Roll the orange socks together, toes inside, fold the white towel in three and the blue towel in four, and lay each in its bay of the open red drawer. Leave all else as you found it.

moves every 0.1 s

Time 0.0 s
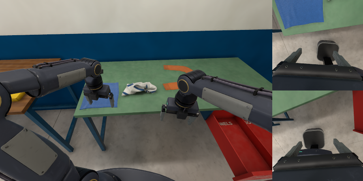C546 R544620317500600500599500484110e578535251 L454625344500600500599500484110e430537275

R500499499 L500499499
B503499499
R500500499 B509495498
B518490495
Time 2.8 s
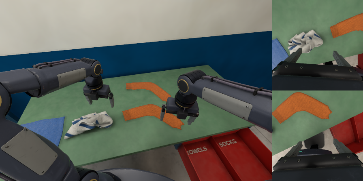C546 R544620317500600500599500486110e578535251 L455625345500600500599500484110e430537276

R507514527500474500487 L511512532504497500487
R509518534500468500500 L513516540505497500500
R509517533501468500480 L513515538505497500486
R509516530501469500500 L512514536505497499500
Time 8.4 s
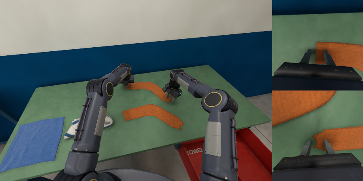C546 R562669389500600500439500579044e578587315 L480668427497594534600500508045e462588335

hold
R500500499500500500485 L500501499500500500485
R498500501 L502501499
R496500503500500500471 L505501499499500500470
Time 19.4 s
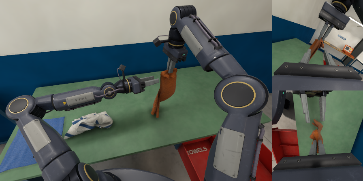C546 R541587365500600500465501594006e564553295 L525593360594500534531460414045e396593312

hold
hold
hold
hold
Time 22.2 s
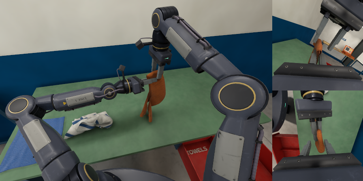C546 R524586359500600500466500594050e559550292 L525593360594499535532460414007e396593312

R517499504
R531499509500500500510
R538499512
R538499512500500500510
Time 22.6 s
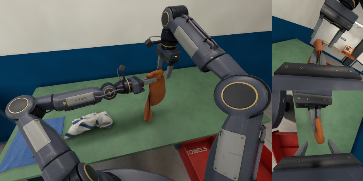C546 R533586362500600500466499594070e563551294 L525593360594499535532460414007e396593312

R539498512
R536498511
R522499506
hold
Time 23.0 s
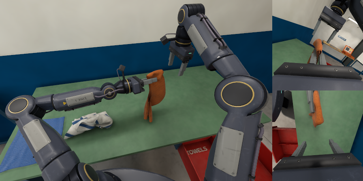C546 R548586368499600500466500594080e566554296 L524593360594499535532460414007e396593312

hold
hold
hold
hold
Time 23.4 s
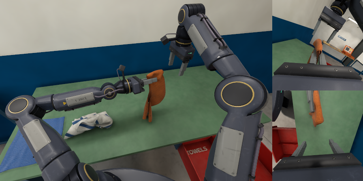C546 R548586368500600500466500594080e566554296 L525593360594499535532460414007e396593312

hold
hold
L501499499522500508500
L501499499543500516500
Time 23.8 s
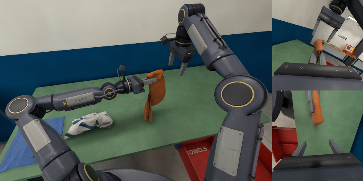C546 R548586368500600500466500594080e566554296 L525593360594499535533472410007e396593312

L500499498550500519500
L500499498551500519500
L500499499552499519500
L501499499551499518500
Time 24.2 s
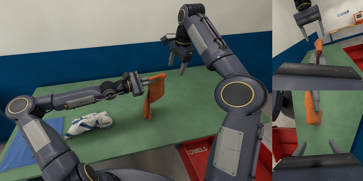C546 R548586368500600500466500594080e566554296 L524593360594500535530551419007e396592312

L501499498551500518500e502499501
L501500499551500518500
L500500500552500519500e504476493
L501499498551500519500e509464490
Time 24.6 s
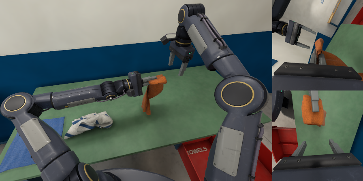C546 R548586368500600500466500594080e566554296 L525593360594500534508598480006e398586310

L501499498551499519500e509469491
L501499498551499518500
L500499499552500519500e508483495
L500499499551500519500
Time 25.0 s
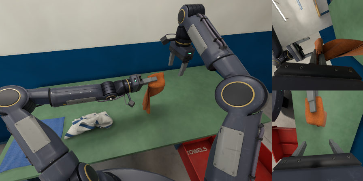C546 R548586368500600500466499594080e566554296 L525593360594500535481583553006e401574306

L500500499552500519500
L501499498553500518500
L501499498552500518500
L501500499552500519500
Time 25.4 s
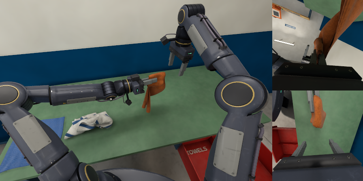C546 R548586368500600500466500594080e566554296 L525593360594499535466515593006e404569304

L501500499552500519500
L501499499552500519500
L500499499551499518500
L500499498552499519500e506493497
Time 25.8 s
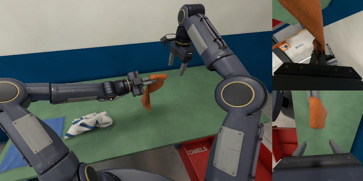C546 R548586368500600500466500594080e566554296 L525593360594499535473438573006e407563303

L500500498552500519500
L501499498548500517500
L501499499531500511500
L500500499510500504500
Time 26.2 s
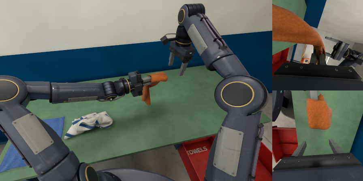C546 R548586368500600500466499594080e566554296 L525593360594499535492402520006e409560301

hold
hold
hold
hold
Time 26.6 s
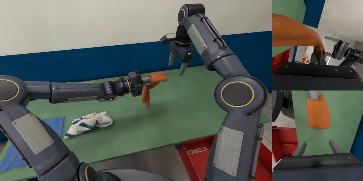C546 R548586368500600500466500594080e566554296 L524593360594500535492402519006e409560301

Le495507504
L501499499e486520509
Le480532513
L500499499e479538514
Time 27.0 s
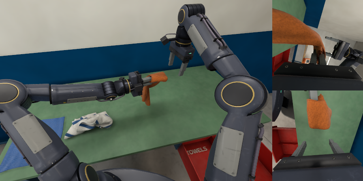C546 R548586368500600501466499594080e566554296 L525593360594500534493402519006e404568304

Le481541514
Le485542514
L500499499e488540513
Le491535511
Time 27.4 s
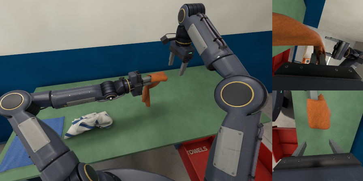C546 R548586368500600500466500594080e566554296 L525593360594500535493402519006e397585310

Le496523508
L501499498e499512504
Le499505502
Le500504502
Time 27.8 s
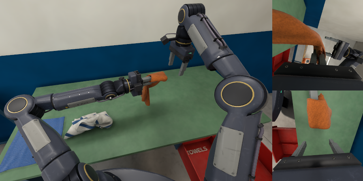C546 R548586368500600500466500594080e566554296 L524593360594500534493402519006e396592312

Le500504502
Le500503502
L501499498509500503500e500500501
L501500498528500510500e501500501
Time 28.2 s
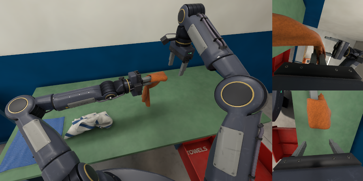C546 R548586368500600500466500594080e566554296 L524593360594500534494401515006e396592312

L501500498544499516500e500500502
Re501503503 L501499499550499518500e501499501
L501499499550499518500e501494501
L501499498551499518500e503487498
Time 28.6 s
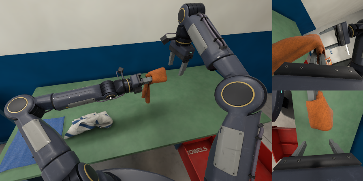C546 R548585368500600501466499594080e566555296 L524593360594500534518416449006e396591312

L501500497549500518500e500502501
L501500498542500516500e498523508
R501500499 L500500500537499513500
L500499500535499512500e500503502
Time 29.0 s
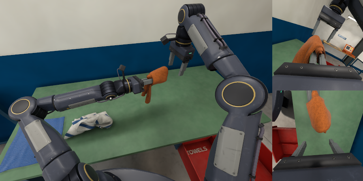C546 R548586368500600500466500594080e567555296 L525593360594500534532469411006e396597313

L501499498542499515500
L501499497547500518500
L500499499549500518500
L501499499550500518500
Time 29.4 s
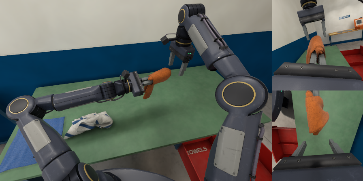C546 R548586368500600500466499594080e567555296 L524593360594500534532540414006e396593312

L501499499550500518500
L500499498550500518500
L500499498549499518500
L500499499551499518500
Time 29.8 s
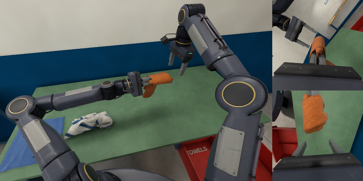C546 R548586368500600500466500594080e567555296 L524593360594500535512593466006e396593312

L501499499551500518500
L501500499550500518500
L501500499551500518500
L500499499550500518500
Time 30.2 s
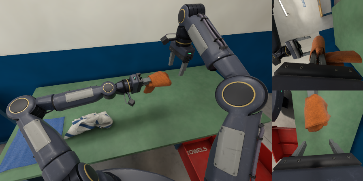C546 R548586368500600500466500594080e567555296 L525593360594499534485590541006e396594312

L500499499549499518500
L500499498551499518500
L501499498551500519500e501493498
L501499499546500517500e502488497
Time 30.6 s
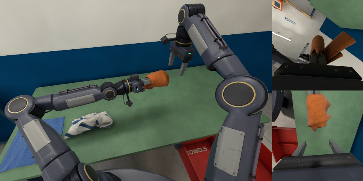C546 R548586368500600500466500594080e567555296 L524593360594500535467535588006e396591312

L501499498541501515500e501506502
L501499498531500511500e497523508
L500500499525499509500
L501500499526500509500
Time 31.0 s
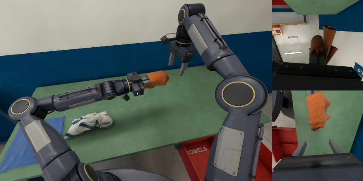C546 R548586368500600500466500594080e566555296 L525593360594500535466482592006e396597313

L501499498536500513500
L501499497542500515500
L500499499528500510500
hold
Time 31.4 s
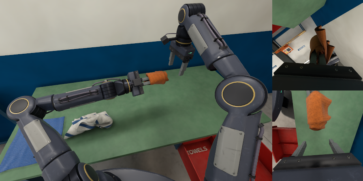C546 R548585368500600501466499594080e566555296 L524593360594499534474435571006e396594312

hold
hold
hold
hold
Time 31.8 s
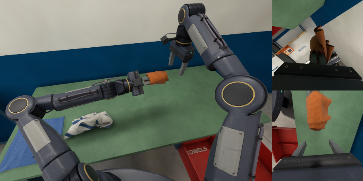C546 R548586368500600500466500594080e566555296 L525593360594500534474434571006e396593312

hold
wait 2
R480496492500500500512 L501500499501500500511
R461494486500500500520 L501500499501500500522
R458498485500499500500
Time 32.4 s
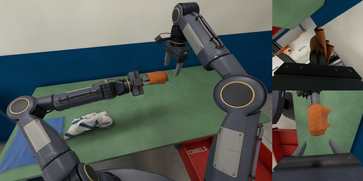C546 R540584365500600500466500594080e563553295 L525593360594499534474434571006e396594312

R469507487 L500499498
R481517491
R490524495
R495528497
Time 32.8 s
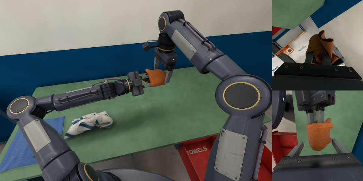C546 R530591362500600500466500594100e564551293 L525593360594499534474434570028e396594313

R496527497
R498517497
R500505498500500500500
hold
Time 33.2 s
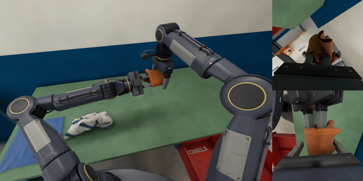C546 R529599361500600500466500594100e566551292 L525593360594499534474434570028e396594313

R500499499500500500497
hold
hold
hold
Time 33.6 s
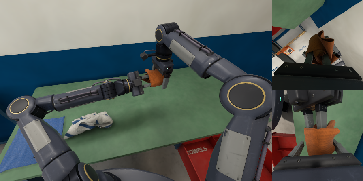C546 R529599361500600500466500594097e565551292 L525593360594499534474434570028e396594313

R501499499500500500497
hold
R501499499500500500497
hold
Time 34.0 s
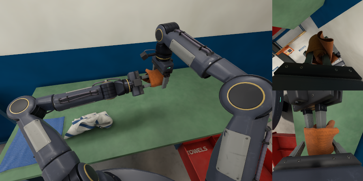C546 R529599361500600500466500594091e565551293 L525593360594499534474434570028e396594313

R500500498500500500497
hold
R501499499500500500497
R501499499
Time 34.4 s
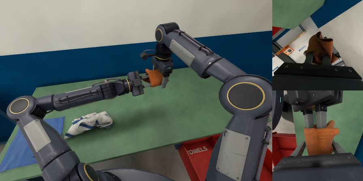C546 R529599361500600500466500594085e565551293 L525593360594499534474434570028e396594313

R501499499500500500497
hold
R500499498501500500497
R500500498
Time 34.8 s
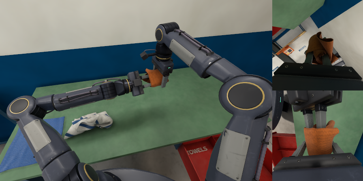C546 R529599361500600500466500594079e565551292 L525593360594499534474434570028e396594312

R501499499500500500497
R501499499
R500499499500500500497
hold
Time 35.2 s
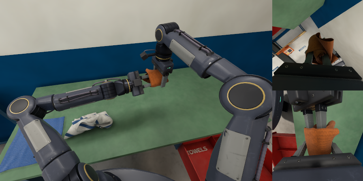C546 R529599361500600500466500594073e565551293 L525593360594499534474434570028e396594313

R501500498500500500497
hold
R501499499500500500497
hold
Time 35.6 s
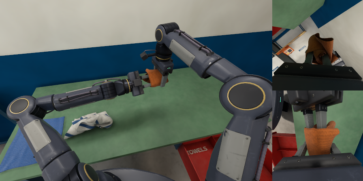C546 R529599361500600500466500594067e565551293 L525593360594499534474434570028e396594313

R500499499500500500497
hold
R501500498500500500497
hold
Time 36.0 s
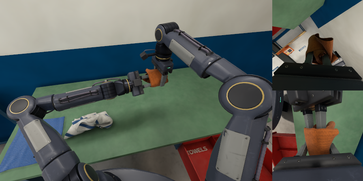C546 R529599361500600500466500594061e565551293 L525593360594499534474434570028e396594313

R501499499500500500497
hold
R500500498500500500497
hold
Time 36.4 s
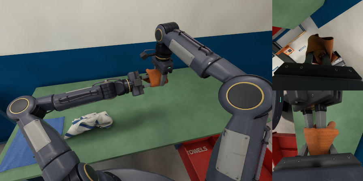C546 R529599361501600500466501594056e565551293 L525593360594499534474434570028e396594313

R501499498501500501497
R501499499
R501499499500500500497
hold
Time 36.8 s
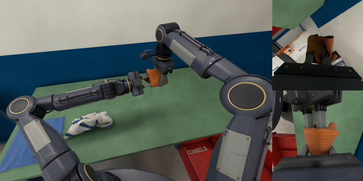C546 R529599361500600500466500594050e565551293 L525593359594499534474434570028e396594313

R500499498500500500497
hold
R500499498500500500497
hold
